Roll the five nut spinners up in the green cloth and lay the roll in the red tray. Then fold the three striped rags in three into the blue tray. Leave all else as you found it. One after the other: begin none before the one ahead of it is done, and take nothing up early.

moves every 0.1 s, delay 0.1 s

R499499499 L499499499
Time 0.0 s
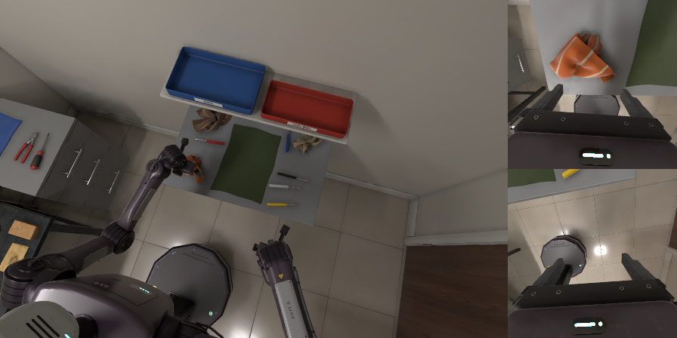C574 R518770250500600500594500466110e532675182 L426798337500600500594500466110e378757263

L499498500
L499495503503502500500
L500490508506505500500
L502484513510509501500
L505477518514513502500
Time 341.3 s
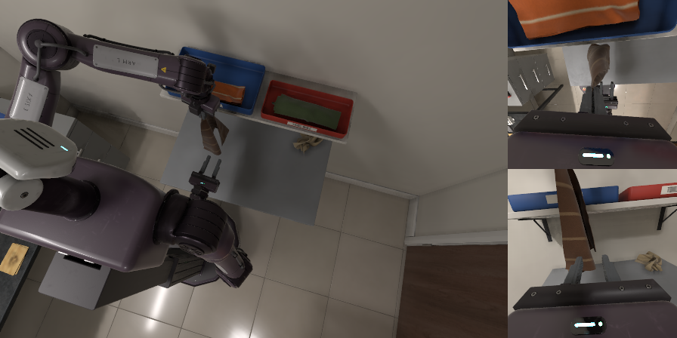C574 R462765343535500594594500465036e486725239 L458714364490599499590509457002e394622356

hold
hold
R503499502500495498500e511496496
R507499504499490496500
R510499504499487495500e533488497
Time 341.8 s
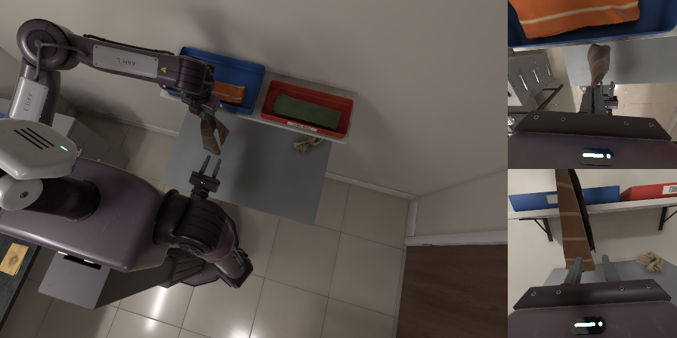C574 R463765343532499595595499468036e487724238 L458714364490599499590509457002e394622356

R511499504500485495500
R511499504500485494500
R509499505500485494500
R508499505499485495500
R509499505499486495500
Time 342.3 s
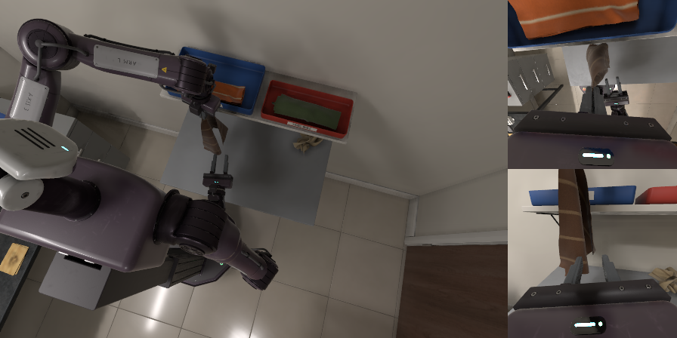C574 R469765346505498600599489494036e506717239 L458714364489599499590509457002e394622356

R507499506500489496500
R503499508500492497500
R500499509500495498500
R498500509
R497499510
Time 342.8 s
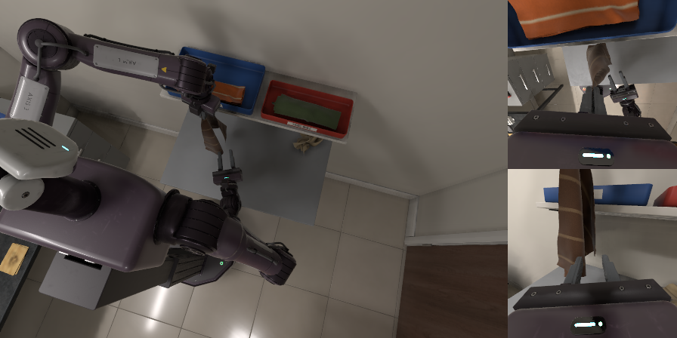C574 R472765350487499599598483513036e517711243 L458714364489599499590509457002e394622356

R496499509
R497500509
R498500509
R497499509
R496499508
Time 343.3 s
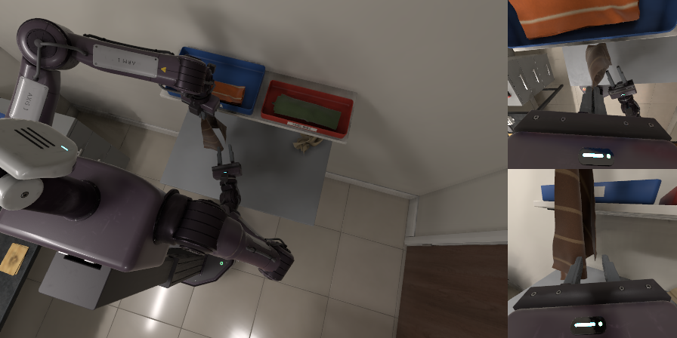C574 R471765356487499599598483513036e516713245 L458714364490599499590509457002e394622356

R497499508
R497499507
R498500504
hold
hold
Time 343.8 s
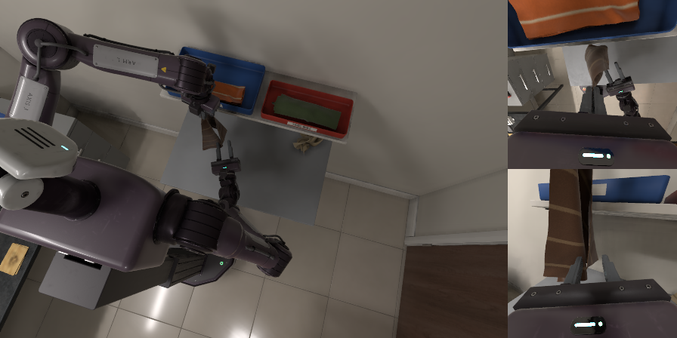C574 R470765360487499599598483513036e515715248 L458714364490599499590509457002e394622356

hold
hold
hold
hold
hold
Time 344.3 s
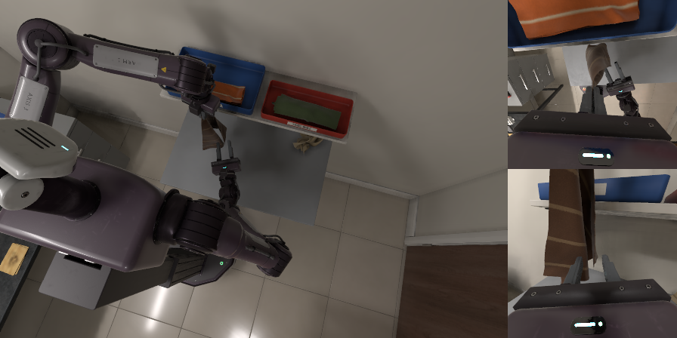C574 R470765360487499599598483513036e515715248 L458714364489599499590509457002e394622356

hold
hold
hold
hold
hold
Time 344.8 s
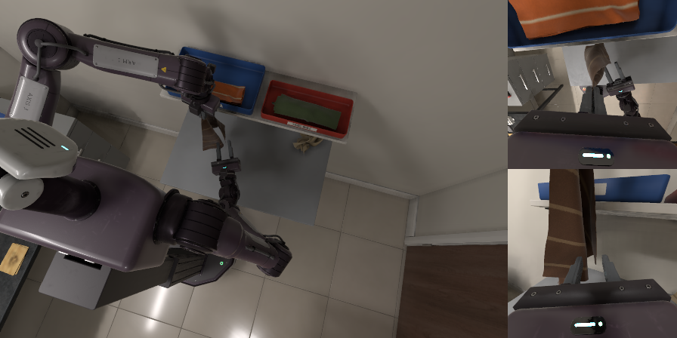C574 R470765360487499599598483513036e515715248 L458714364489599499590509457002e394622356

hold
hold
hold
hold
hold
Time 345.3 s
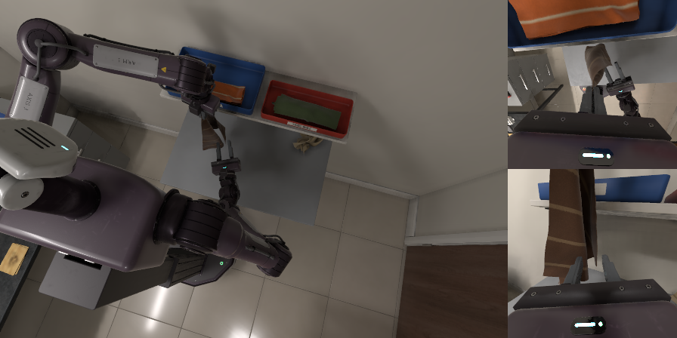C574 R470765360487499599598483513036e515715248 L458714364489599499590509457002e394622356

hold
hold
hold
hold
hold
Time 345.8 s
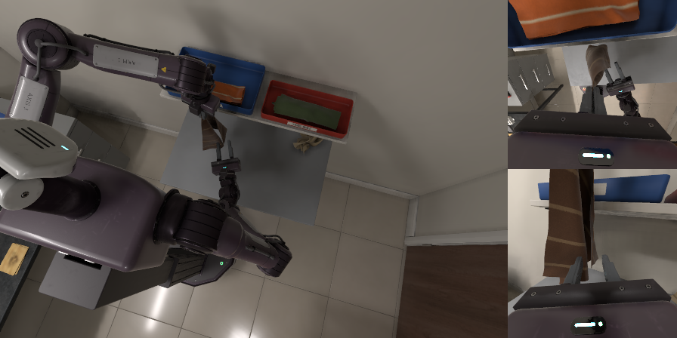C574 R470765360487499599598483513036e515715248 L458714364489599499590509457002e394622356

hold
hold
hold
hold
hold
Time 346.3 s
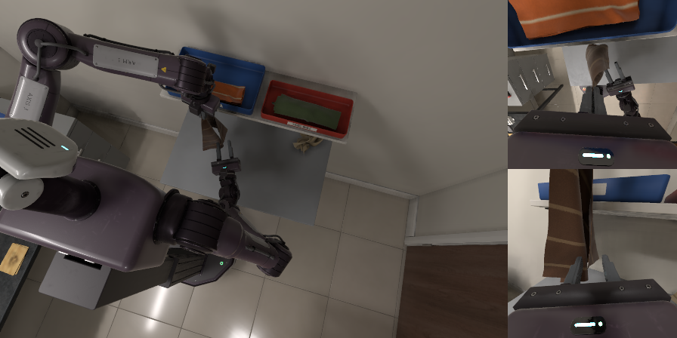C574 R470765360487499599598483513036e515715248 L458714364489599499590509457002e394622356

hold
hold
hold
hold
hold
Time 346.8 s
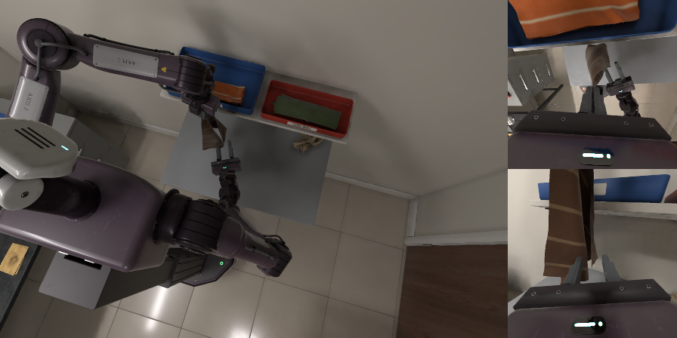C574 R470765360487499599598483513036e515715248 L458714364489599499590509457002e394622356

hold
hold
hold
hold
hold
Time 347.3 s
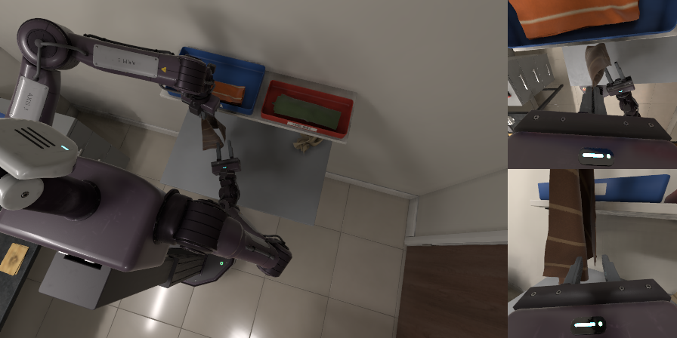C574 R470765360487499599598483513036e515715248 L458714364489599499590509457002e394622356

hold
hold
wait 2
R501499500
R503499501
R505498501
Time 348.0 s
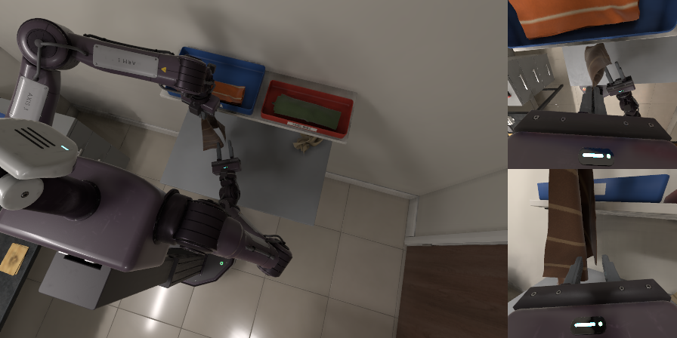C574 R471765360487499599598483513036e515715248 L458714364489599499590509457002e394622356

R505498501
R505499501
R504499501
R504499502
R503499502
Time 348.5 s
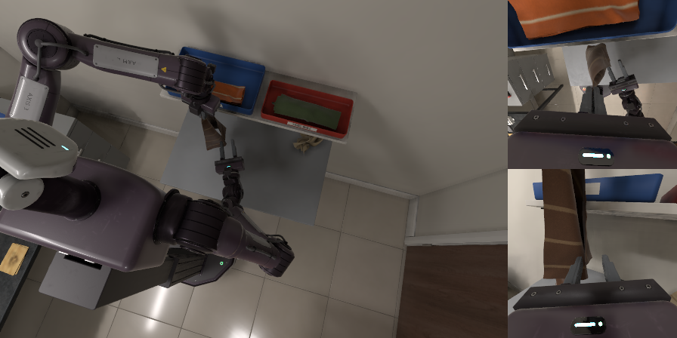C574 R474764361486499599598483513036e516714248 L458714364489599499590509457002e394622356

R502499500
hold
hold
hold
hold
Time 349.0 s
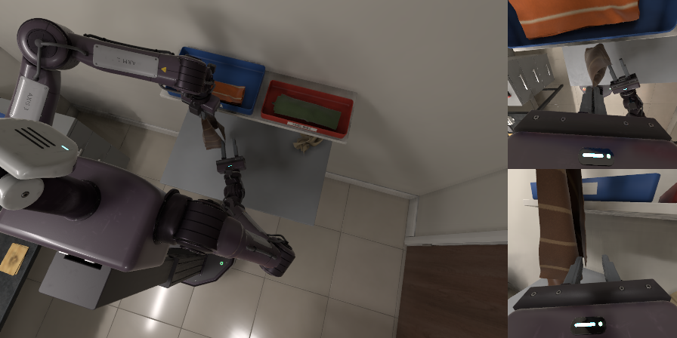C574 R475764362487499599598483513036e517713248 L458714364489599499590509457002e394622356

hold
hold
hold
hold
hold
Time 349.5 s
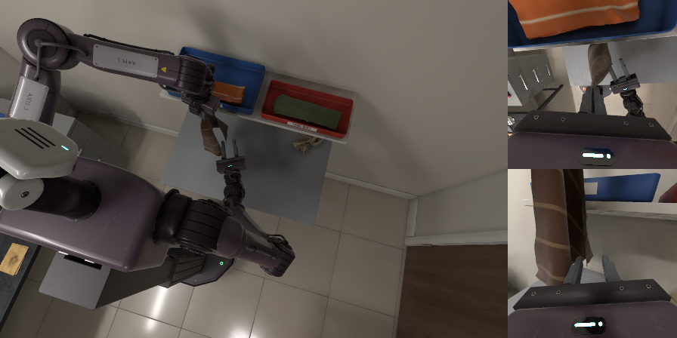C574 R475764362487499599598483513036e517713248 L458714364489599499590509457002e394622356

hold
hold
hold
hold
hold
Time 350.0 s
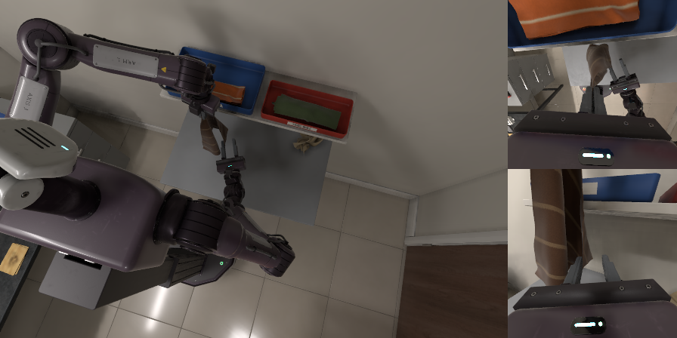C574 R475764362487499599598483513036e517713248 L458714364489599499590509457002e394622356

hold
hold
hold
hold
hold
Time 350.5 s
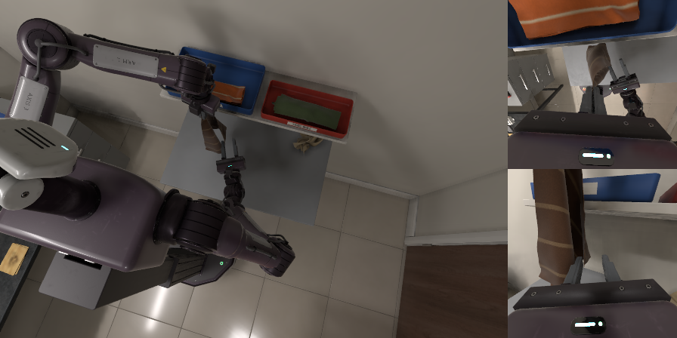C574 R475764362487499599598483513036e517713248 L458714364489599499590509457002e394622356

hold
hold
hold
hold
hold
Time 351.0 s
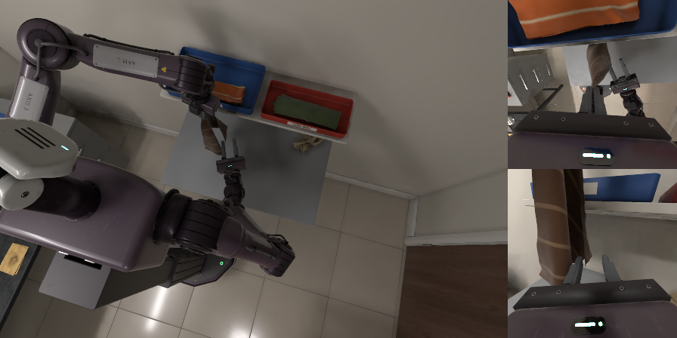C574 R475764362487499599598483513036e517713248 L458714364489599499590509457002e394622356

hold
hold
hold
hold
hold
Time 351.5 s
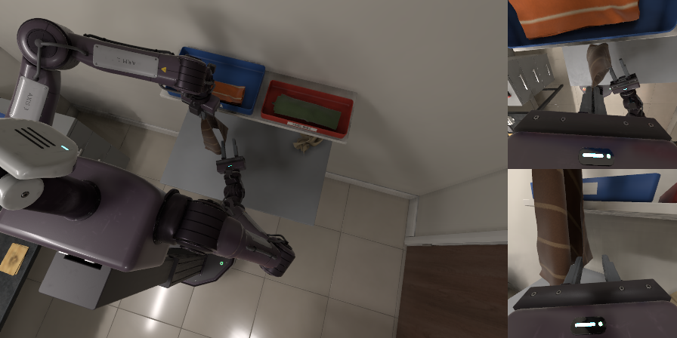C574 R475764362487499599598483513036e517713248 L458714364489599499590509457002e394622356

hold
hold
hold
hold
hold
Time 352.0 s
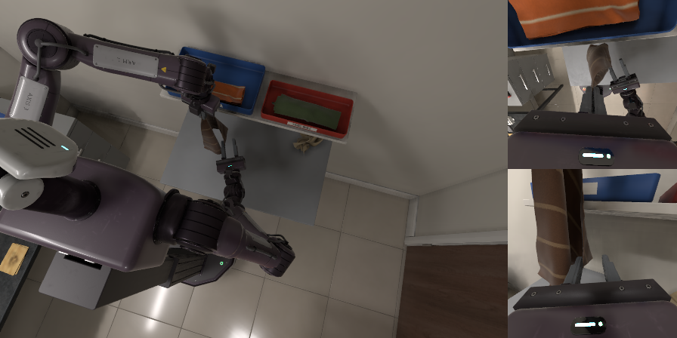C574 R475764362487499599598483513036e517713248 L458714364489599499590509457002e394622356

hold
R496499500
R493499500
R491500500
R491500500
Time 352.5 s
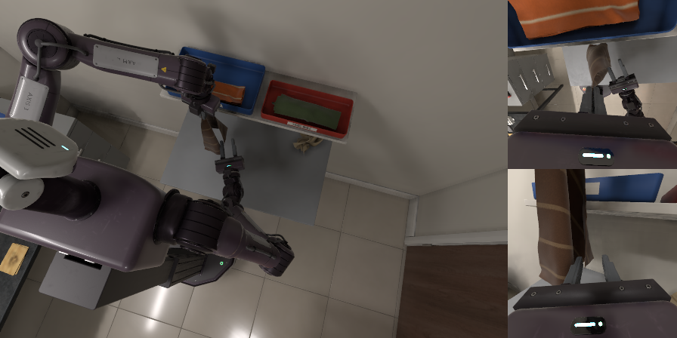C574 R474764362487499599598483513036e516714248 L458714364489599499590509457002e394622356

R492500500
R494500500
R496500500
hold
hold
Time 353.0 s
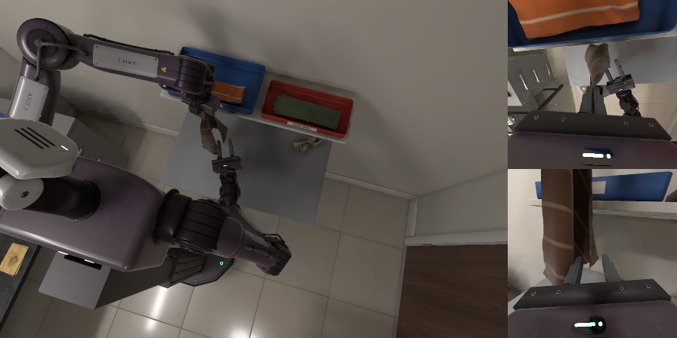C574 R471765362487499599598483513036e514715248 L458714364489599499590509457002e394622356

hold
R498499499500500500493
R496499499
R496500498
R496500498
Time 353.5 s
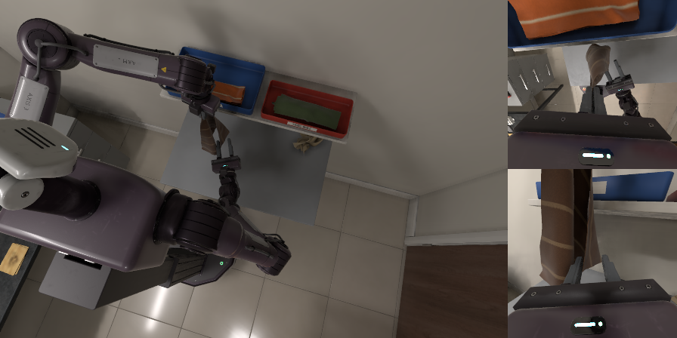C574 R470765362487499599598483513035e514715248 L458714364489599499590509457002e394622356

R496500499500500500493
R496499499
R496499499500500499493
R496500499
R496500499500500500494
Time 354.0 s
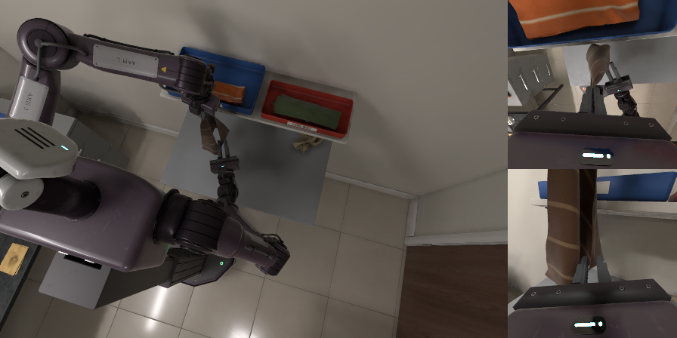C574 R469765362487500599598482513015e513716248 L458714364489599499590509457002e394622356

R496500499
R497499499500500500497
hold
R499499499500500500497
hold
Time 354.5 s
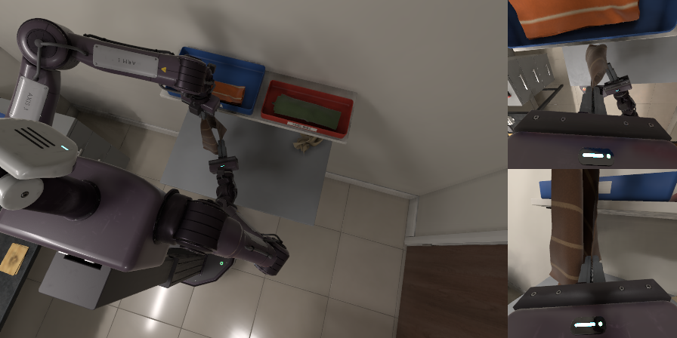C574 R468765362487500599598483513002e513716248 L458714364489599499590509457002e394622356

hold
R499500499500500500504
hold
hold
hold
hold
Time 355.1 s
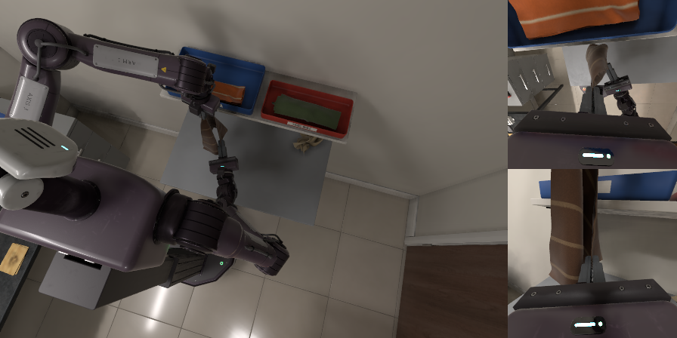C574 R468765362487500599598483513002e513716248 L458714364489599499590509457002e394622356

hold
hold
R498499500500499500500 L498499499500501500500
R497498500500498500500 L497499499500502500500
R497498499500497500500 L497498499500504500500
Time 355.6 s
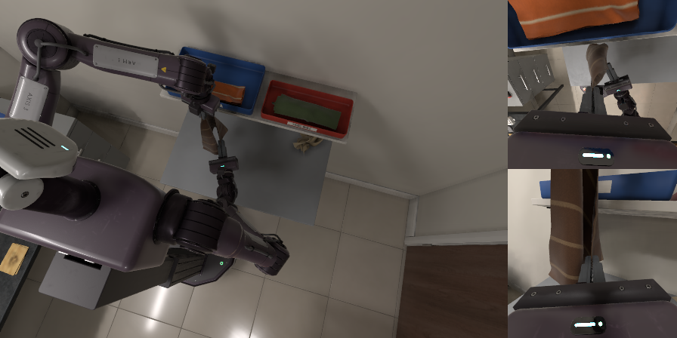C574 R468765362486500599598483514002e513716248 L458714364489599499589509456002e394622356

R496498498500495501500 L496498499500506500500
R495497499500493501500 L495498499500508500500
R494497499500492501500 L494497499500509500500
R493497499500490501500 L493496499500511500500
R492496499500489501500 L492496498500513500500
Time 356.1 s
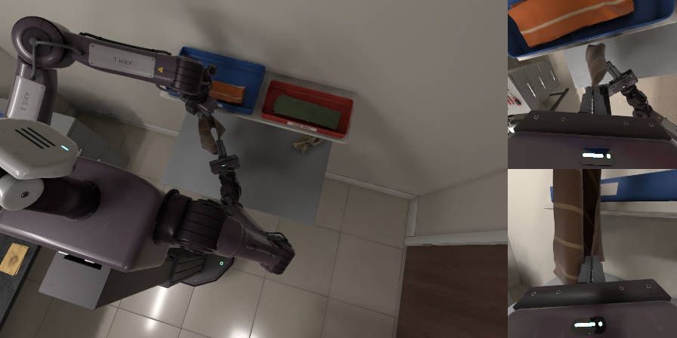C574 R466764362474499597596485525002e517714249 L456713364489599501582509444002e393621356

R493495498499488501500 L492496498500514499500
R493495497498487501500 L491496499500515499500e493492498
R495494497497487500500 L490495499501516500500e493490496
R497494496495486499500 L490494499501516499500e492491497
R499493495494485498500 L490495499501517499500
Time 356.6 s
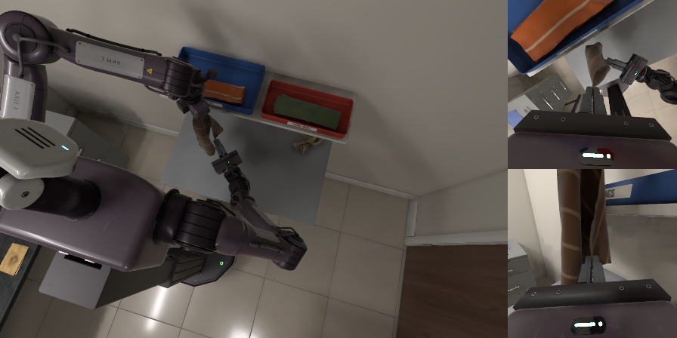C574 R463762361453503588587488547002e525707253 L452711363491599504563509423002e388616355

R500491495494485498500 L489495499501518499500
R502490494493485496500 L489494499501518498500
R503489494492485495500 L489494498501518498500
R504487493492485494500 L488494498501518498500
R505486492492486493500 L488493498501518497500
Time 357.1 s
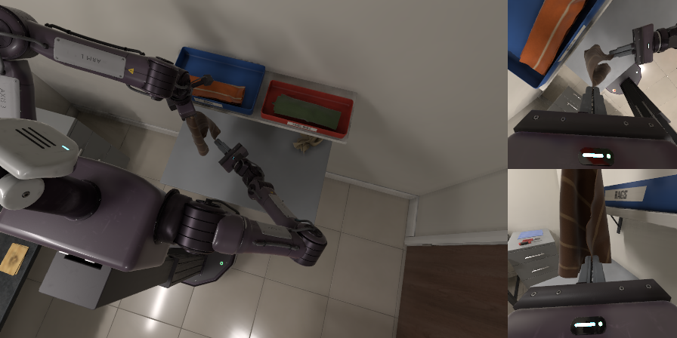C574 R464757358431517570570491571002e536694256 L447709363496600509533510406002e380612355

R507485492492486491500 L488493498501518496500e479492498
R507483493492486490500 L488493499501518496500
R507481493492487489500 L487494499501516497500
R507479492493489489500 L487494498501515497500
R507478492493490488500 L488494498501515496500
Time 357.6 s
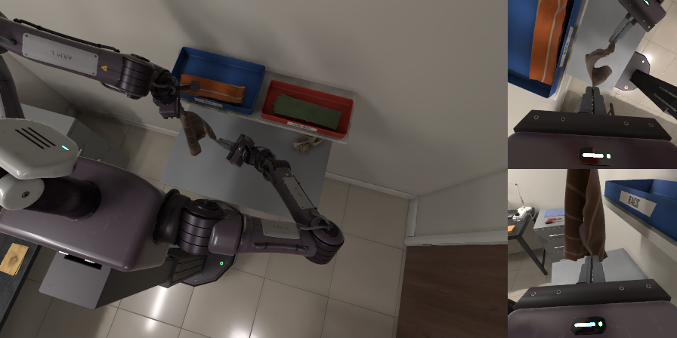C574 R469748354421540547549492587002e543679258 L441705363505599510502510401002e368608354

R507477493494490487500 L487493498500514496500
R507475493495491486500 L487493498500512496500
R506473494495493486500 L488494498500510496500
R505473494495494486500 L488494499500509496500
R504472495496495486500 L488493499499507496500e479500496
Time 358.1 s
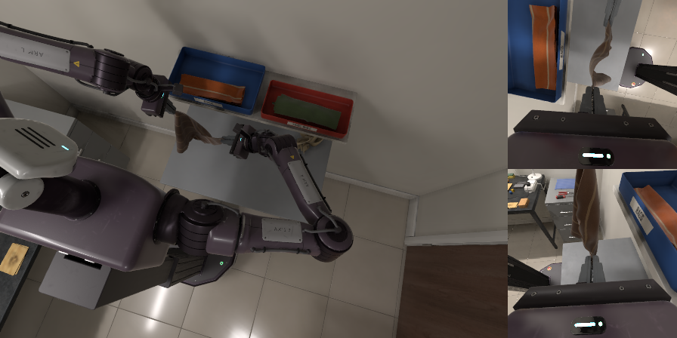C574 R473735350429563530533492594002e545670259 L435702362515598508479512403002e354608353

R503471496497497486500 L488494498499505496500
R502471496497499486500 L489494498500503496500
R500471496498500486500 L489494498500501496500
R499471497498501487500e500497523 L489494498499501497500
R498472498497501487500e500496527 L490495498499501497500
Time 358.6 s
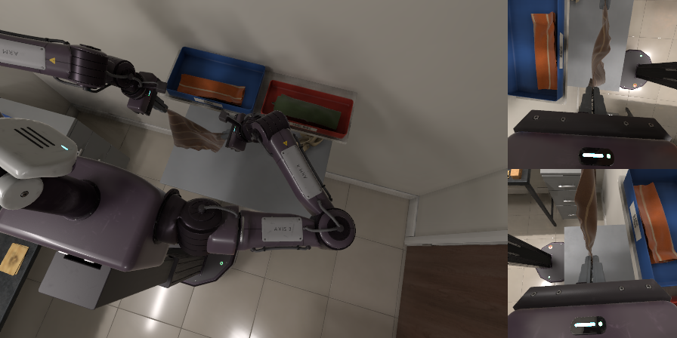C574 R476719348447581524528489596002e546667264 L429699362523597506473513404002e342609351

R497473498497501488500e499493531 L491495499500500497500
R495474498498501489500e497491534 L491495499500500497500
R494475498498501489500e496482533 L491495498499501497500
R495477498498501490500 L492496498499501497500
R495479499498501490500e495459522 L492497499500500497500
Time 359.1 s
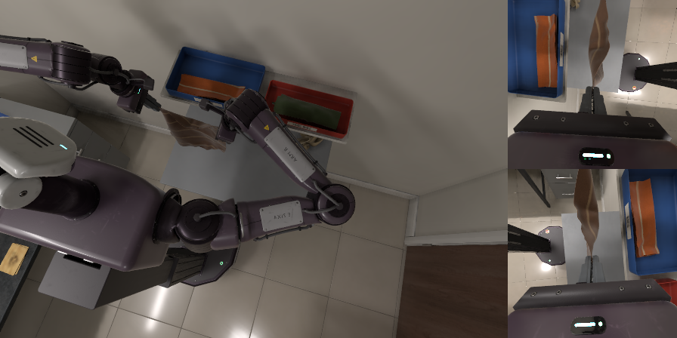C574 R474705347467592522528488595002e545661279 L425696362529596505473513405002e333611349

R495481498499501492500e493459515 L493497499500500497500
R496481498499501492500e493463513 L495496498
R496484499499500494500e492471512 L496497498500500499500
R497489499499500496500e492478509 L497498498500500499500
R499493499500500497500e494485505 L498498499
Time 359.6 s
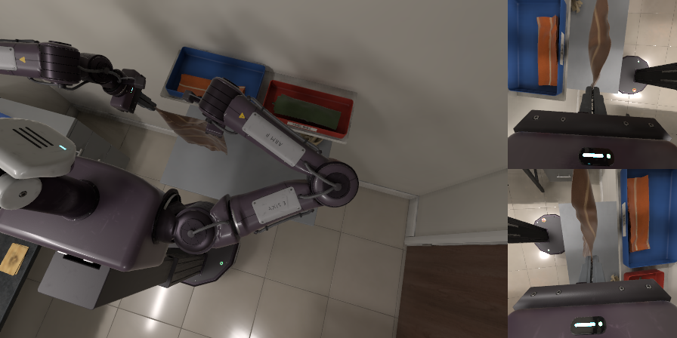C574 R472696347481596519527486595002e542642287 L422695361532595504473514405002e327614347

R499495499500500498500e496489503
R499497499500500499500
hold
L499500499500500499500
hold
